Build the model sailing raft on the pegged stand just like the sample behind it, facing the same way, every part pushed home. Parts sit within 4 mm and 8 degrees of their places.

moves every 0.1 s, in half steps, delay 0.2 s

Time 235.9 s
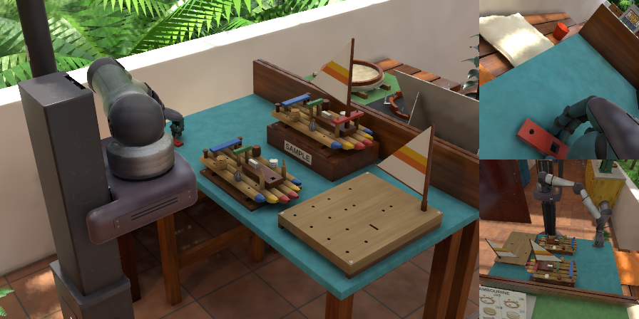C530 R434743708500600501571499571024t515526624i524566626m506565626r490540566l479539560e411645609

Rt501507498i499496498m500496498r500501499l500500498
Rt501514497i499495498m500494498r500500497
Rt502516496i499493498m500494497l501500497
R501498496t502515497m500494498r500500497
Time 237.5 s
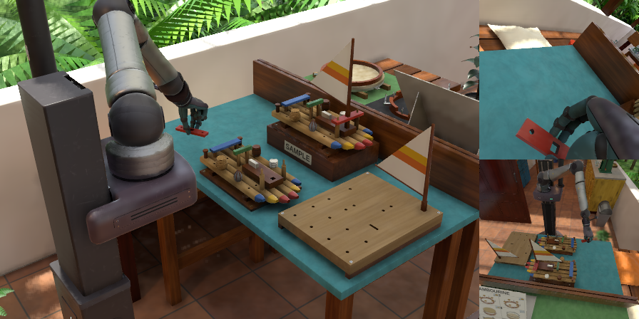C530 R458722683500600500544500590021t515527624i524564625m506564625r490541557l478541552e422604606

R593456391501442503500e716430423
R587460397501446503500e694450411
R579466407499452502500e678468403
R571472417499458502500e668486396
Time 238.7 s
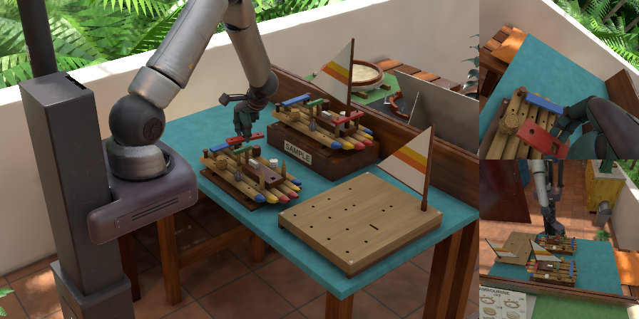C530 R503704633500600501457499590021t515527624i524564625m506564625r490543556l478542551e490578572

R575526414497476501500e552530480
R550546443
R525550471500494500500
R509542486
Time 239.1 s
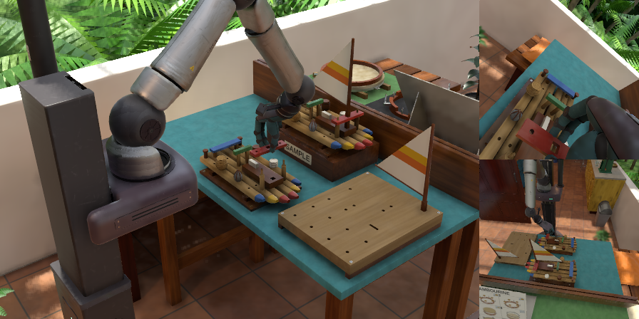C530 R515705619499600500443500582021t515527624i524564625m506564625r490543556l478542551e495580568

R502526494
hold
hold
hold
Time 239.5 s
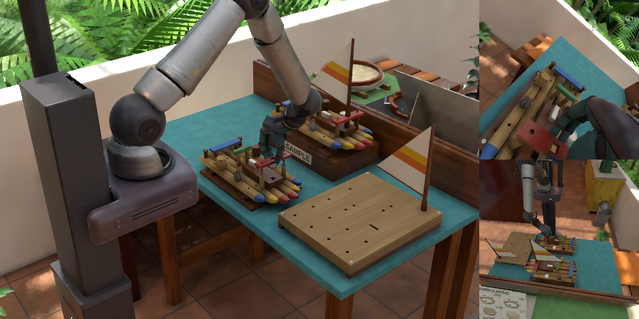C530 R517712616499600500441500581021t515527624i524564625m506564625r490543556l478542551e501585568

hold
R499502497499498497500
R497506497498496495500
R497508497
R496510499
R499510497
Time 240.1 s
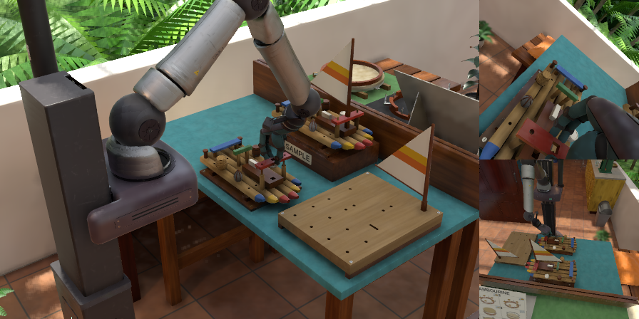C530 R518713616501600499440501580021t515527624i524564625m506564625r490543556l478542551e501586569

R501508498
R501508498
R499508497
R499508497
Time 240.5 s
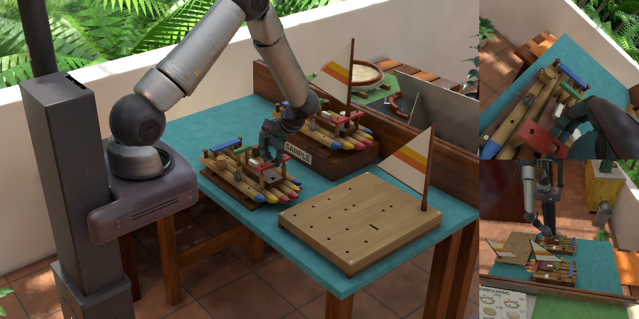C530 R517714616502600499440502580021t515527624i524564625m506564625r490543556l478542551e501587570

hold
hold
Rt501514496i499494498m499493497
hold
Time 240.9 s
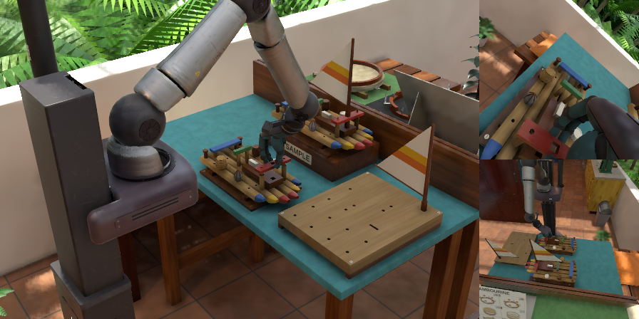C530 R517716616502600499440502580021t515527624i524564625m506564625r490543556l478542551e501587570

hold
R500504500
R500512500
R500518500
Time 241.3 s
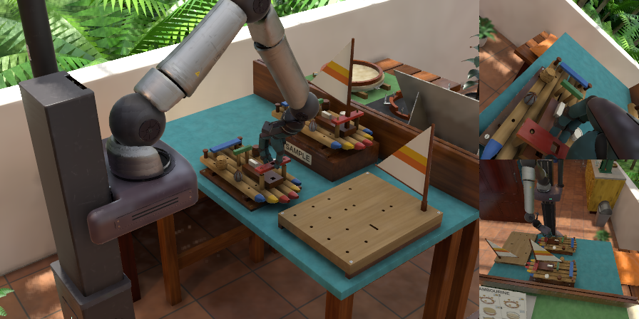C530 R517716616502600499440502580021t515528624i524564625m506564625r490543556l478542551e502587570

R501518498
R499514497
hold
hold
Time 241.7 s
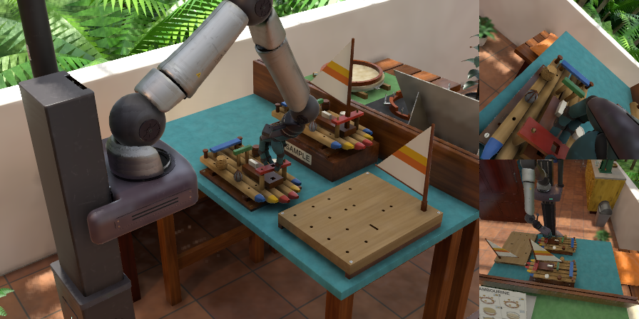C530 R518718616502600499440502580021t515528624i524564625m506564625r490543556l478542551e502589570

hold
R497506497504500495500
R496506494507498492500
hold
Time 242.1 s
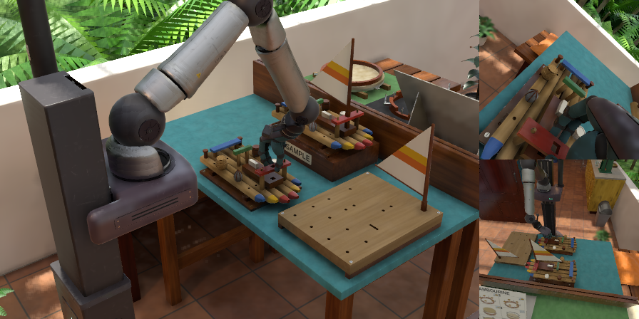C530 R517719617502600499440502580021t515527624i524564625m506563625r490543556l478542551e503590571

hold
R497504497501500498500
hold
hold
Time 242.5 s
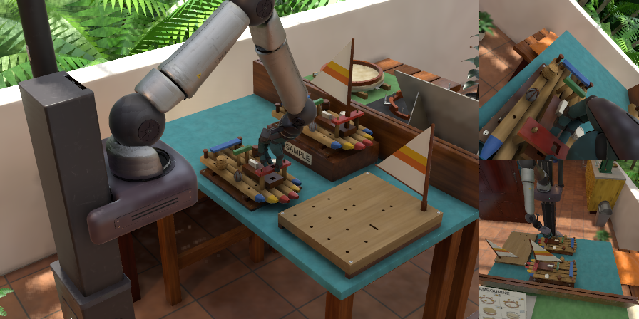C530 R517719616505600502439502579021t515527624i524564625m506563625r490543556l478542551e503589569

hold
R499502497t500507498i500497499m500497499
Rt500501500i500499500m500499500
R499500497t500498500i500502500m500502500
Rt500496500i500504500m500504500
Rt500496500i500505500m500505500
R499496497
R499488497t500499500i500503500m500504500r500499502l500499501
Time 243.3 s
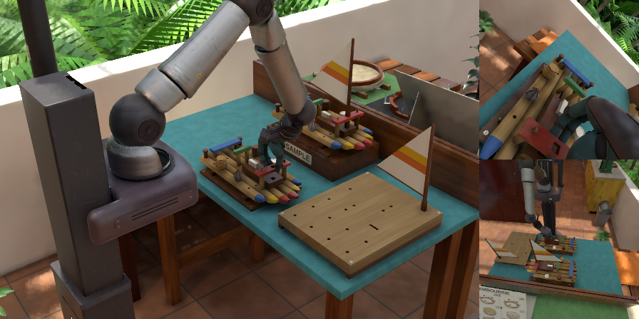C530 R517719616506600502439502579026t515525624i524566625m506565625r490543556l478542551e503589569

R503476497i500502500m500503500r500498506l500498505
R515460493503502499500i500502500r500498504l500498504
R534444487503508499500r500497504l501498506
R564436476504520495500r500498504
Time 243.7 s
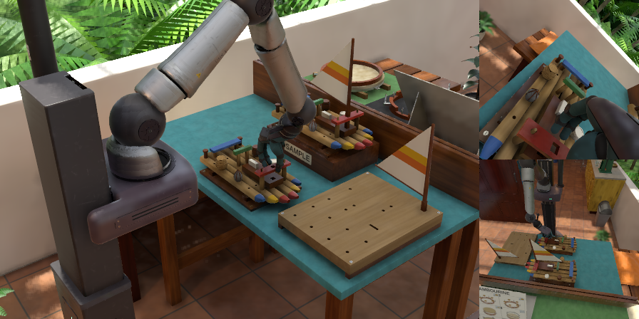C530 R517718616506600502439502580033t515522624i524570625m506570625r490542558l478541552e503588569

R592432467506536489500l501500504e492460451
R613432461508552484500l500500502
R623430456510566478500r500500502
R628428454509574475500r500501501l500500501
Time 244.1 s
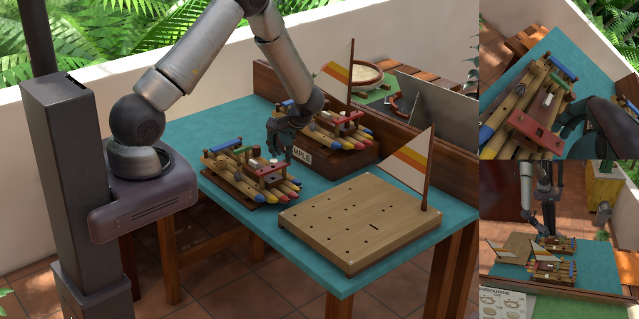C530 R529707613510599503450502587034t515522624i524571625m506571625r490539564l479539558e500580561

R632428455507580473500r500501501
R632428455504580472500r500501501
R632428455502580471500
R634426456497580471500
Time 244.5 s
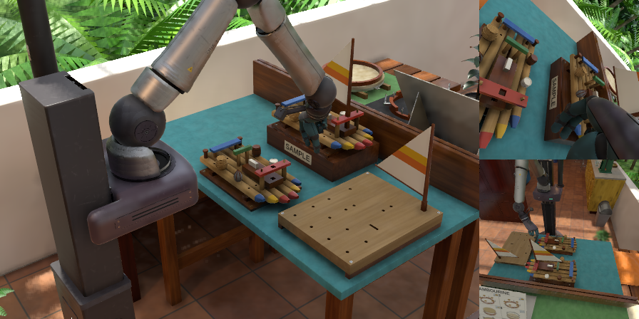C530 R550696606524597501490501599034t515522624i524571625m506571625r490540565l478539559e496573554

R632428457495580473500
R621436464492572474500
R611442469491566478500e462516591
R600446474490558480500m501501500e450538631
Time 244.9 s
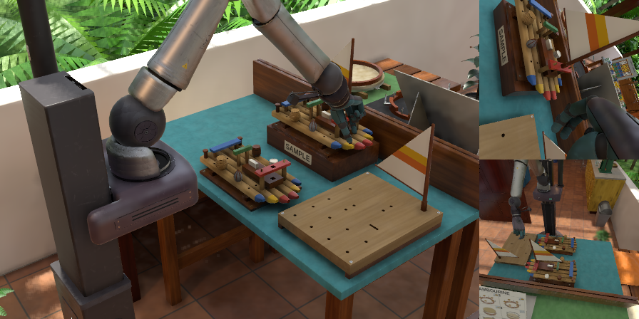C530 R570686599535593488529501596034t515522624i524571625m506571625r490540566l479539560e493571554

R597446477490554482500e445564659
R594444480488552481500e447590664
R594444480487548483500e462612650
R596442479488542485500
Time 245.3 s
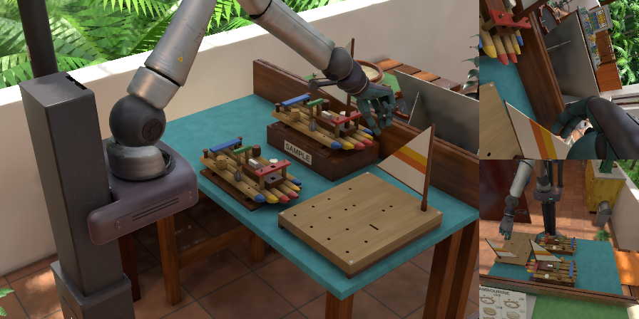C530 R588677593537588471561501580034t515522624i524571625m506572625r490540566l479539560e486575571

R597448477489532488500
R579474479492520493500
R557504482
R532532488
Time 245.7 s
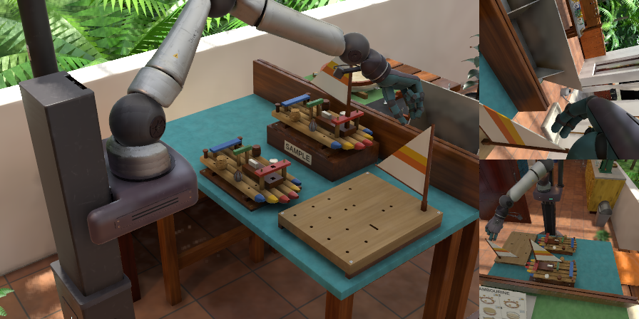C530 R604669589534583457578500562035t515522624i524571625m507572625r490540566l479539560e483592591

R515550493
R503560497
R499560496
R499552496e515520501
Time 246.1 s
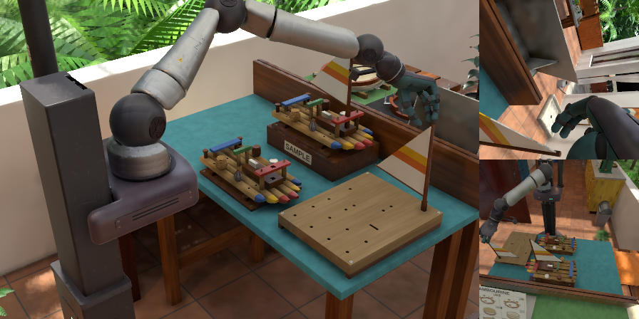C530 R611671587533582453581500559035t515522624i524571625m507572625r490540566l479539560e488601593

R499538497e511512498
R499524497
hold
hold
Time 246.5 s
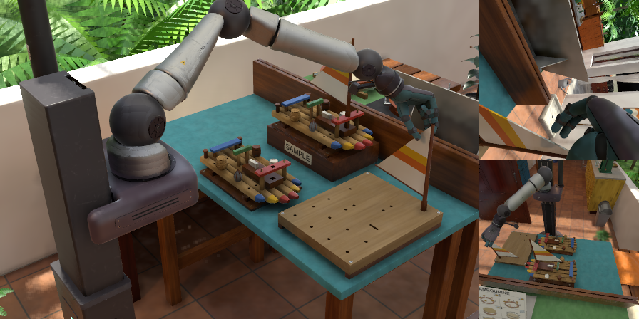C530 R611680587534582453581500559035t515522624i524571625m507572625r490540566l479539560e491604594

R499500497
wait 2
Rt500504500i500496500m500496500
hold
Rm500496500
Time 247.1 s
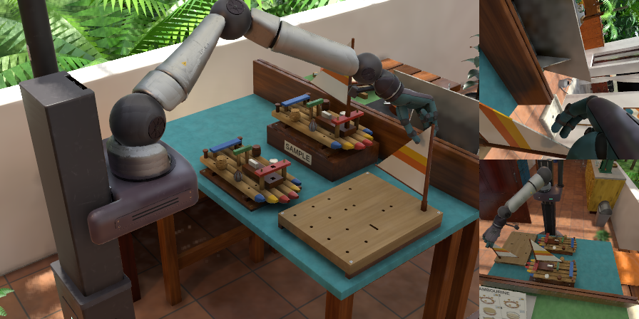C530 R611682587534582453581500559034t515522624i524571625m507572625r490540566l479539560e491605593

Rt500503500i500496500m500496500
Rt500503500m500496500
Ri500496500m500496500
Rt500503500i500496500m500496500
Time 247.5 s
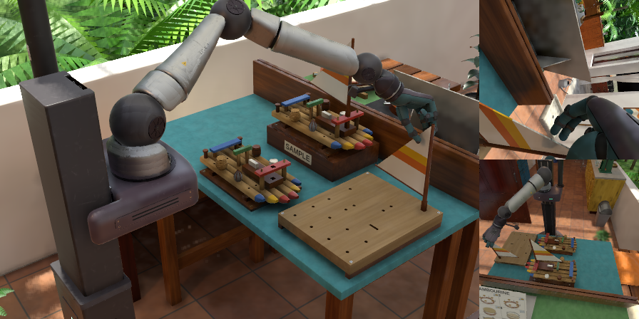C530 R611682587534582453581500559026t515526624i524567625m507568625r490540566l479539560e491605593

Rt500503500i500496500m500496500
Rt500503500i500496500m500496500
Rt500503500i500496500m500496500
Rt500503500i500496500m500496500
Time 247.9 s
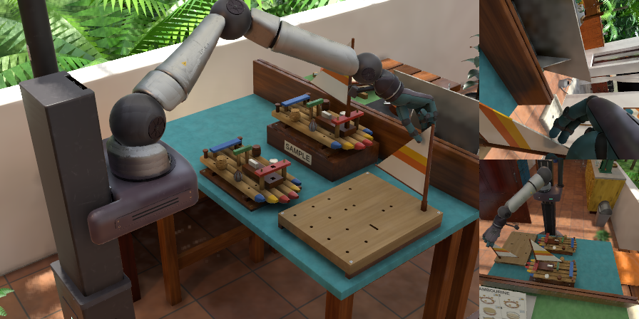C530 R611682587534582453581500559018t515530624i524562625m507563625r490540566l479539560e491605593

Rt500503500i500496500m500495500
Rt500498500i500496500m500495500
Ri500496500m500495500
Ri500496500m500495500
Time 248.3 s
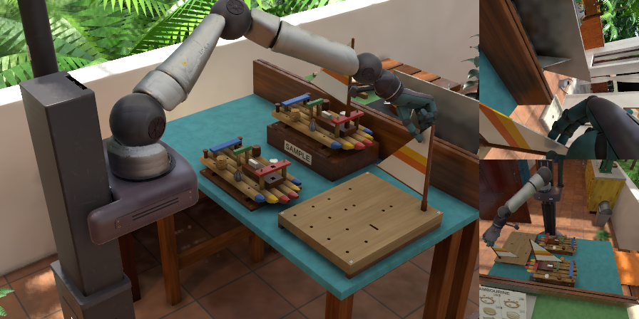C530 R611682587534582453581500559010t515533624i524557625m507558625r490540566l479539560e491605593

Ri500495500
Rt500504500i499499500m499499500
Rt500509498i499498498m499498498r500500498l500500498
Rt500505500i500499500m500499500r500500501l501500500
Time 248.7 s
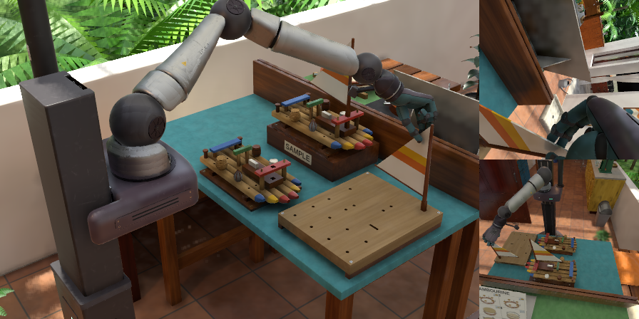C530 R611682587534582453581500559006t515530624i524552625m507551625r490540566l479539560e491605593

Rt500504501r500500501
Rt500499500i500501500m500501500r500500501
Rt501504499i499499499m500498499r500500498l500500499
Rt501506498m499497498r500500497l500500497
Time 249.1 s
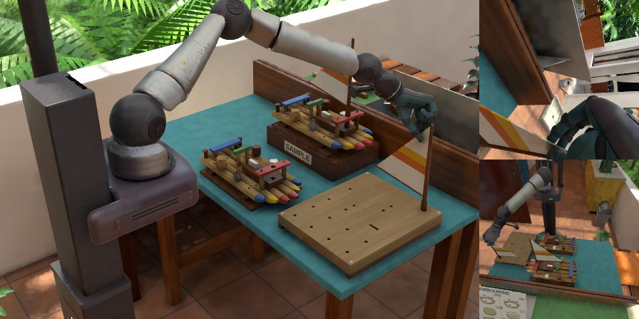C530 R611682587534582453581500559001t515536624i524551625m507551625r490540566l479539559e491605593

Rt501506498r500500497
R499492497t500507498i499497499m500496499r500500497l501500497
R499482497r500500497
R499470497r500500497l501501498
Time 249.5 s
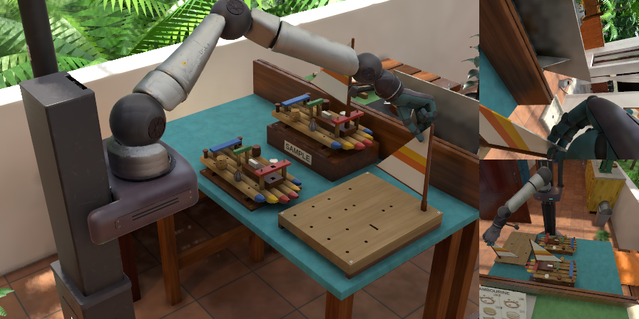C530 R611682587534582453581500559000t515537624i523552625m506551625r490540563l479539557e491605593

R499458497i500497499m499496498r500500497l500500498
R498450499l500500498
R498446499r500501497l500500498
R496444499
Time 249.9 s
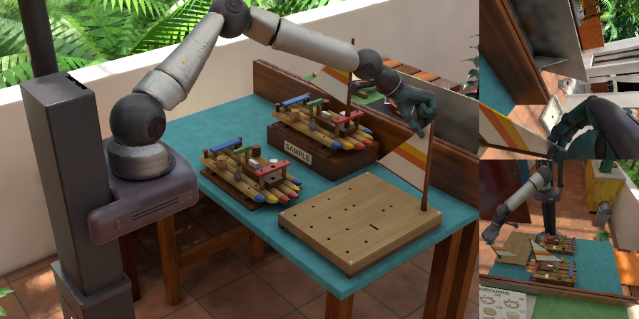C530 R611677587534582453581500559000t515537624i523551625m506550625r491540560l479540554e490603593

R492446499
R473448505i499497499r499501498l500501499
R445454517
R411460530e416458522
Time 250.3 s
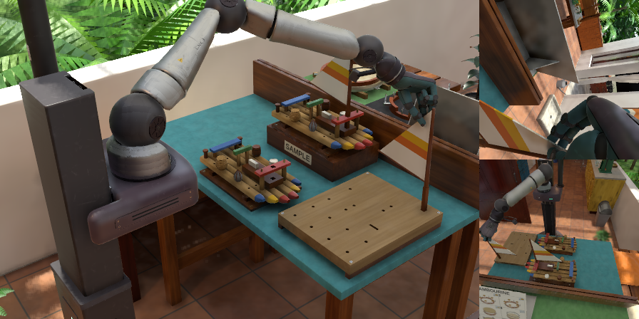C530 R611669587534582453581500559000t515537624i524551625m506550625r491541558l479540553e487599593

R382464539e391454527
R363466545502500501500t500507498r500502499l500501499e372456527
R352468548e361466528
R349470549e354478523
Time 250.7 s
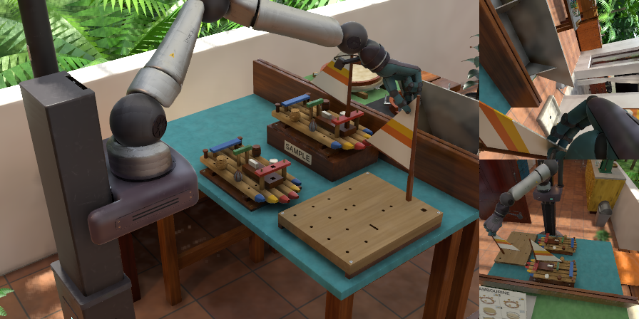C530 R599663591534582454581500559000t515537624i524551625m506550625r490541556l479541552e476593596

R349470551501502503500e349488519
R349470551
R347468550501502503500
R347468550e340532508
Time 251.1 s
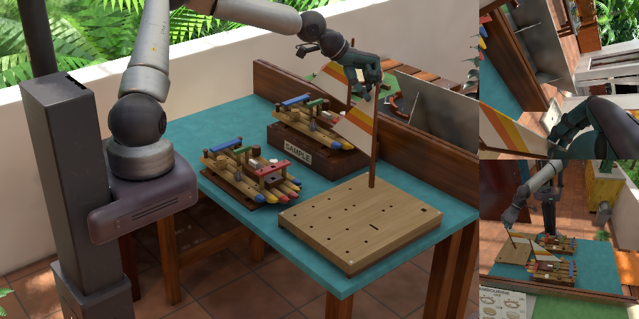C530 R575658600534582455581499559000t515537624i524551625m506550625r490543556l478542551e453588600

R347468550501500503500e343542500
R349468551e344562496
R349468551501500503500e350568488
R353470550e360572481
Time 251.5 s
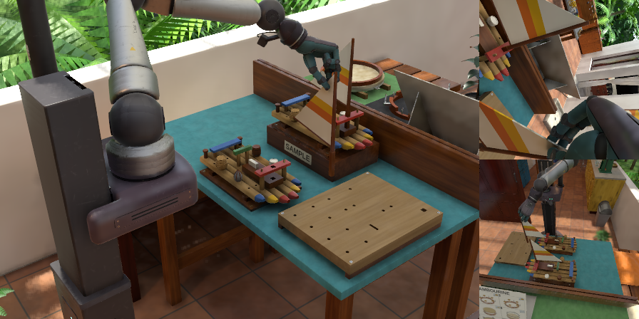C530 R547653610533583455581500559000t515537624i524551625m506550625r490543556l478542551e421593600

R360472549502500501500e376578478
R381484539e400572478
R407500531
R440516519
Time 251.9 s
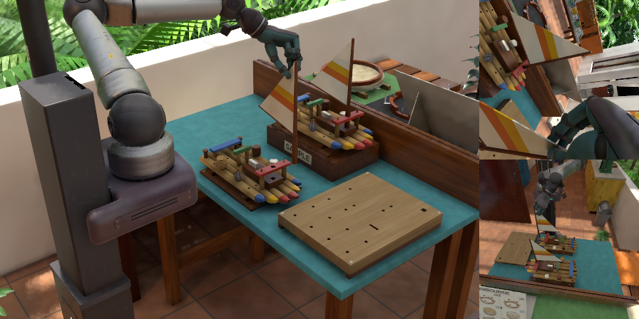C530 R526648617533584456581500559000t515537624i524551625m506550625r490543556l478542551e404602598

R469526510
R487522502
R496514499
hold
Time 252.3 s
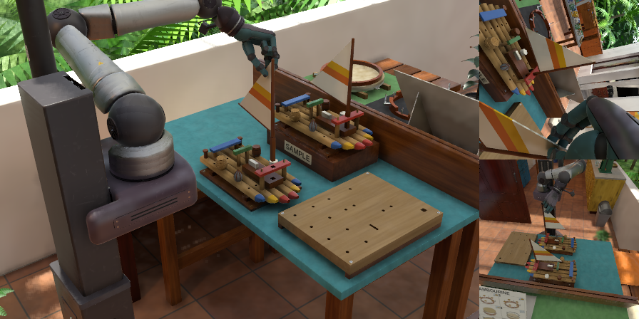C530 R514650621533584456581499559000t515537624i524551625m506550625r490543556l478542551e394610595

hold
hold
hold
R501500498
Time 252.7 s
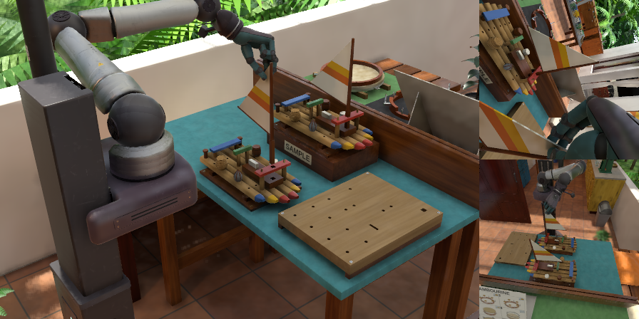C530 R514652622532584456581500559000t515537624i524551625m506550625r490543556l478542551e394611595

R503504499502496501500
R504508499502492501500
R503510497504488501500
R503510497504488501500
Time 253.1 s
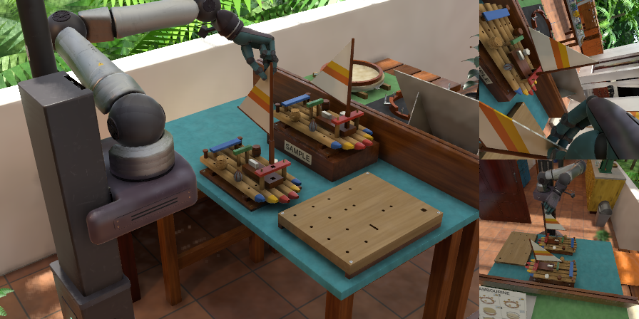C530 R514652622533584457580500560000t515537624i524551625m506550625r490543556l478542551e394610595

R501508496
R501506496502494501500
R501502498
hold
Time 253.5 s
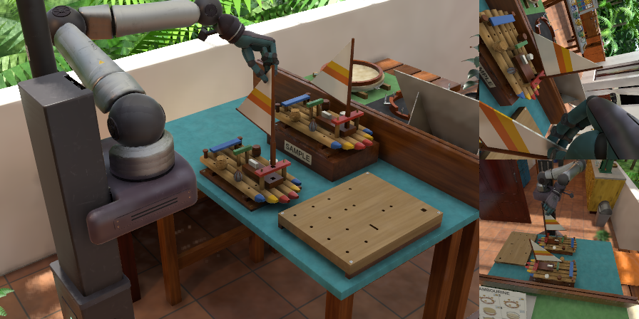C530 R515654622534585460577499564000t515537624i524551625m506550625r490543556l478542551e394607594

hold
hold
R501500496
R503500497
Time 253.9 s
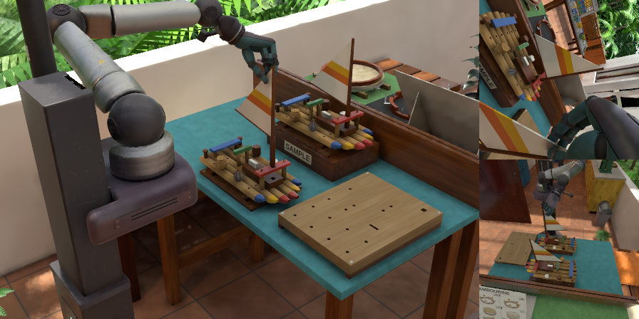C530 R515654622535585460576499565000t515537624i524551625m506550625r490543556l478542551e394607594

R503502497
hold
R501502496
R501504496
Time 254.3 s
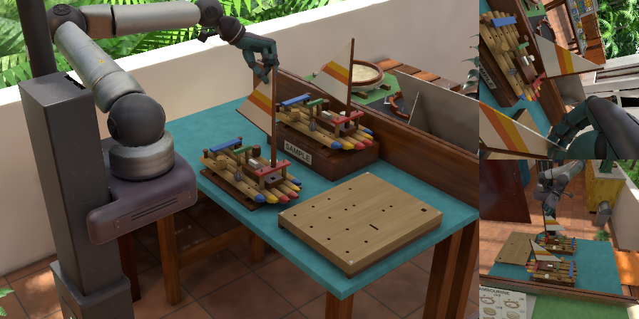C530 R515655622535585460576499565000t515537624i524551625m506550625r490543556l478542551e394607594

R501506496
R499508497
R498506499
R497506501498500499500
